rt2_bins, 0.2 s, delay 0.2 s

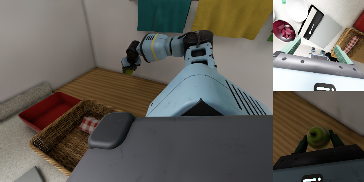R 391 -784 1018, 35 -45 -82, -78 -63 1, 66. L 484 123 1354, 0 0 -100, 0 -100 0, 110. Base. Head -72 36. Camera 109 -83 1389, 25 -77 -59, -95 -31 0

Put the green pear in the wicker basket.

0 129 151 141 127 128 135 108 128 128 128 128 128 128 0 128 128 128 128 128
